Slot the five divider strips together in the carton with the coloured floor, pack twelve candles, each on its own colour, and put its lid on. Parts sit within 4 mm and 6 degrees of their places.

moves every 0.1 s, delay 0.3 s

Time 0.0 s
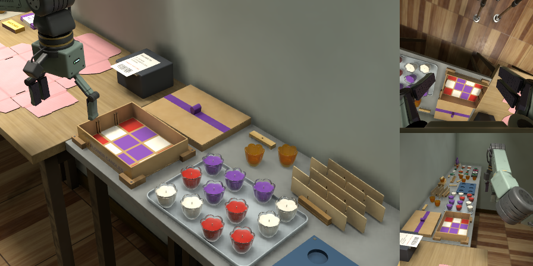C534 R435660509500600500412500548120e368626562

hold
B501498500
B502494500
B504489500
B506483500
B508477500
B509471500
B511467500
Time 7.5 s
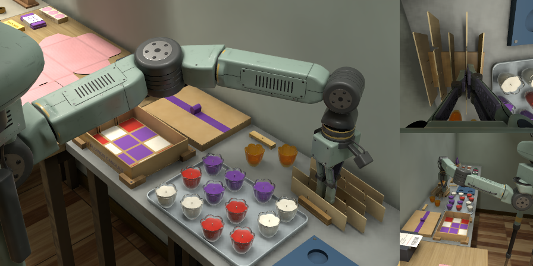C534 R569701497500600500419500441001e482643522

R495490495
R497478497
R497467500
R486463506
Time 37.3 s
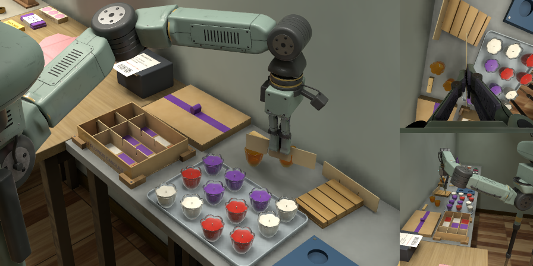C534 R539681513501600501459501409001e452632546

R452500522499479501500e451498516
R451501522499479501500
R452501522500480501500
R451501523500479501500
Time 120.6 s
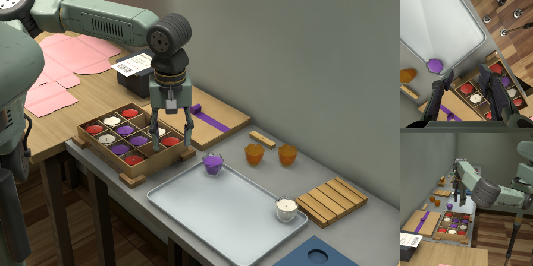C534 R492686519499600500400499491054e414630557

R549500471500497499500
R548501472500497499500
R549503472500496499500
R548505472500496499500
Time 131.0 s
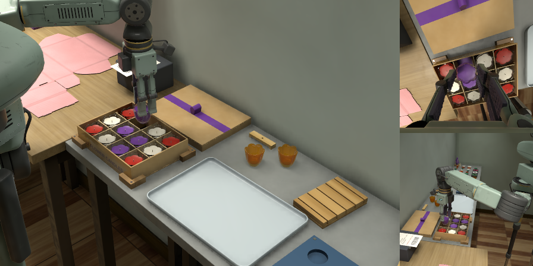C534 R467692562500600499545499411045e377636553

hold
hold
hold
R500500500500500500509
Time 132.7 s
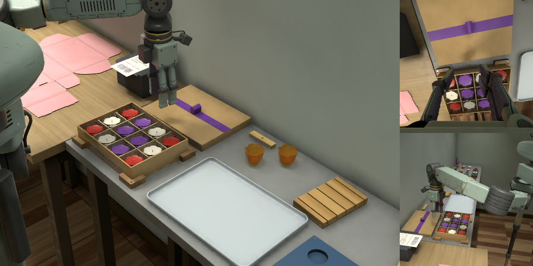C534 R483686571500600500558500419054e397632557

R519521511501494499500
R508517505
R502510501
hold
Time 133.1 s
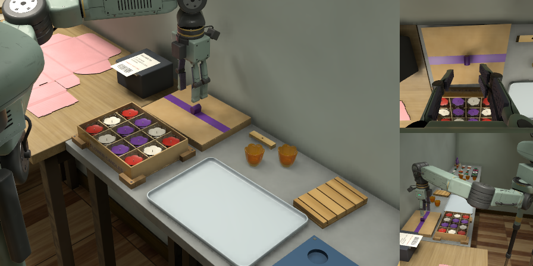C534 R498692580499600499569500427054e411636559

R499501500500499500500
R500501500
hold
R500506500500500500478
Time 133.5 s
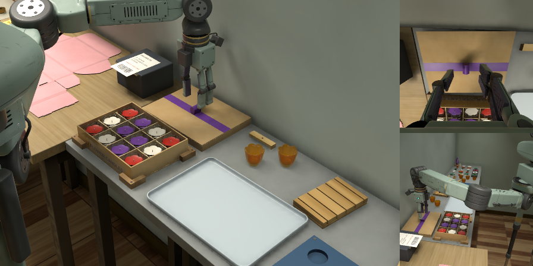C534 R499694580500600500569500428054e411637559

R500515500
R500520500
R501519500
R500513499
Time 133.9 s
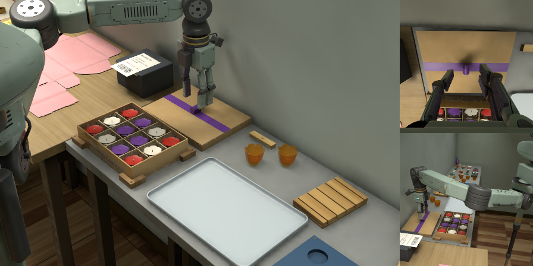C534 R499696580500600500570500428052e411638560

hold
R500501500
hold
hold
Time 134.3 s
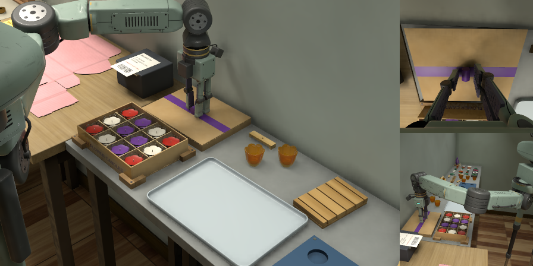C534 R499703580500600500570500428032e411641560

R500500500500500500479
hold
hold
hold
hold
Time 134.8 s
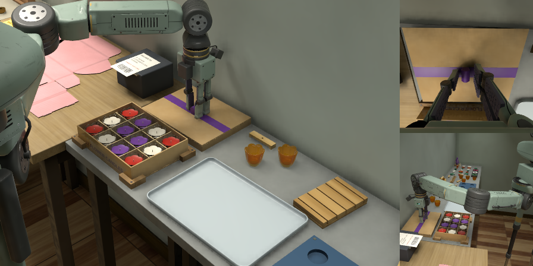C534 R499703580500600500570500428028e411641560

hold
hold
R500500500500500500494
R500495500
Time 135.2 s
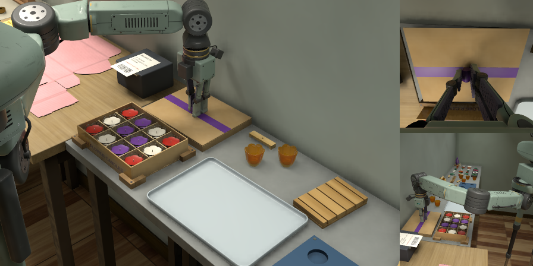C534 R499703580500600500570500428016e411641560

R500486500
R499473500
R498461498
R489461491
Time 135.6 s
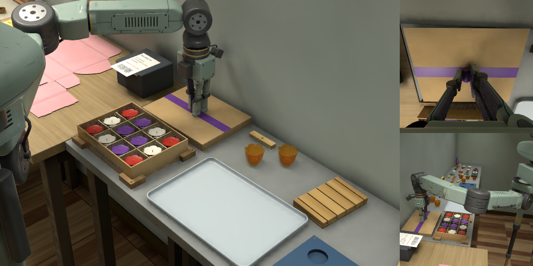C534 R499700580500600500570500428015e411640560

R477469481500501500500
R466481472
R462490468
R459496466499501500500
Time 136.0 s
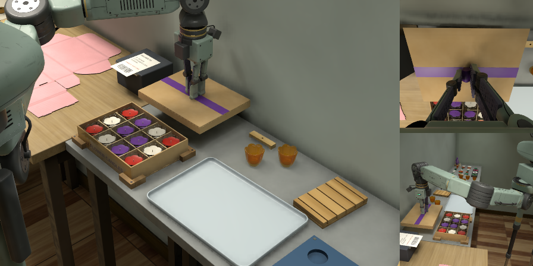C534 R493685575500600501569500428015e406632558

R459499466
R459501466499501501500
R460503466499501501500e461501488
R464506470e465505489
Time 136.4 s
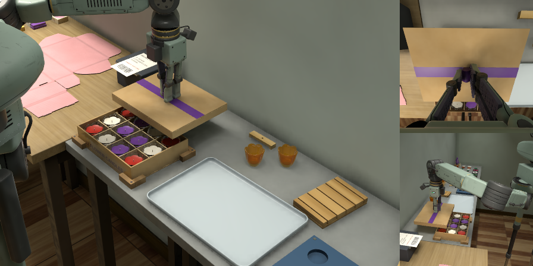C534 R478683563501600501568500427015e388628554

R471510476499501500500
R481512483
R491512491
R498508498
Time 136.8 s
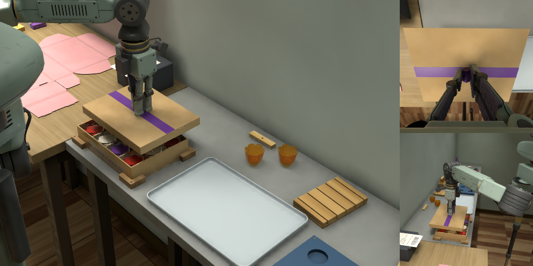C534 R464685550500600501567500426015e373629549

R500504500
hold
hold
hold
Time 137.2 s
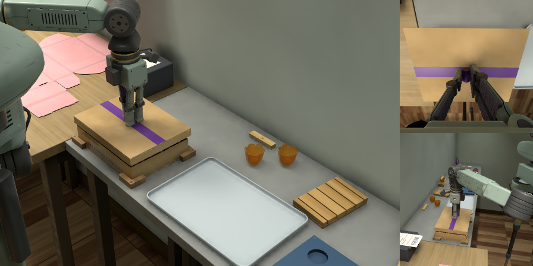C534 R461689548500600500567500426015e371631548

R499505501
R498510501
R499513501
R500512500
R500511500
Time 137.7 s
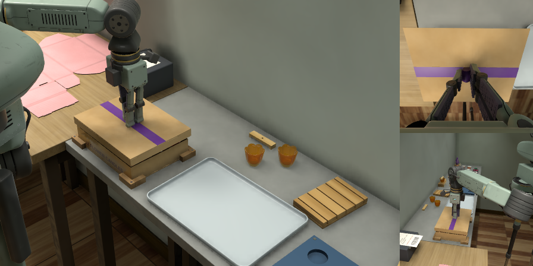C534 R461690548500600500567500426015e370632549

R500510500
R500506500
hold
hold
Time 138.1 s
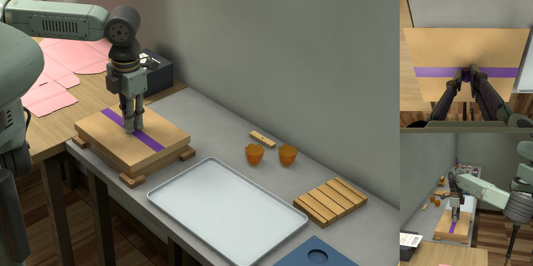C534 R461695548500600500567500426015e370633549

R500503500500500500534
hold
hold
hold
hold
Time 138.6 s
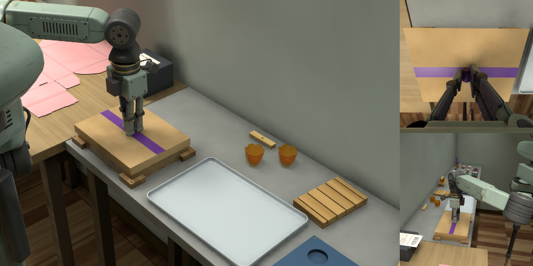C534 R461696548500600500567500426018e370634549

hold
hold
hold
R500495501
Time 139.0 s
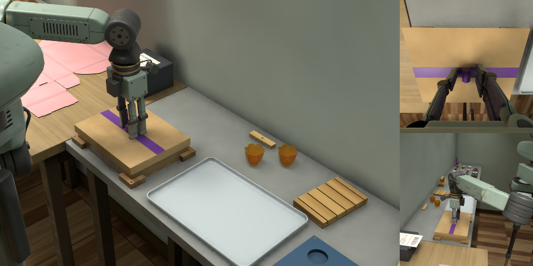C534 R461696548500600500567500426049e370634549

R500484501
R499470499
R498458496
R494454490
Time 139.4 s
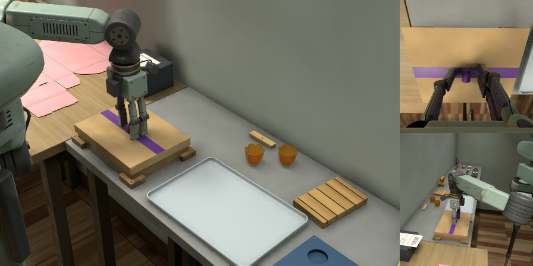C534 R461695548500600500567500426050e370632549

R488457481
R484466477
R485476479
R490485485
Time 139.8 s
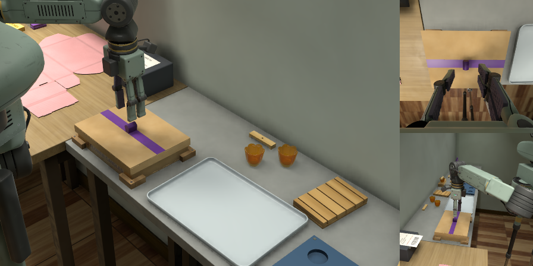C534 R458676544501600500567500426050e368625544

hold
R499499498
hold
hold
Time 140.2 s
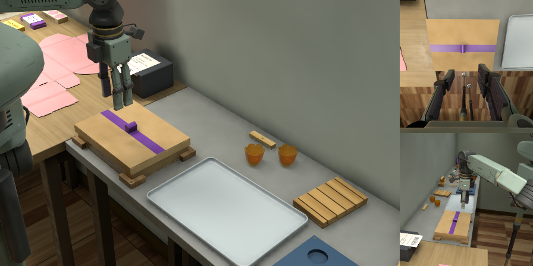C534 R454668538500600500567500426050e365622541

hold
hold
hold
hold
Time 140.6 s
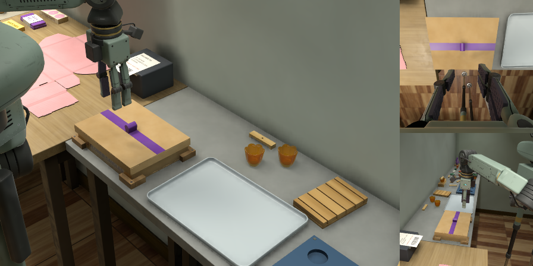C534 R454668538500600500567500426050e365622541

hold
hold
hold
hold
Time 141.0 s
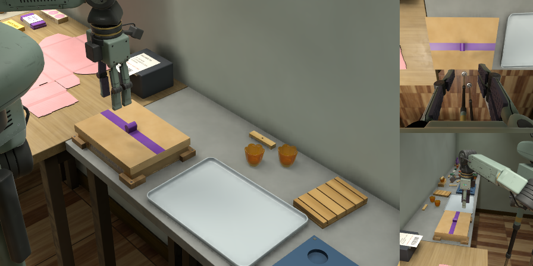C534 R454669538500600500567500426050e365622541

hold
hold
hold
hold
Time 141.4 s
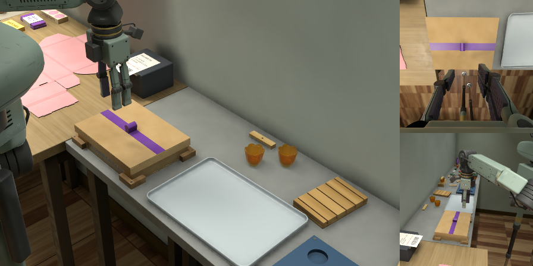C534 R454669538500600500567500426050e365622541

done
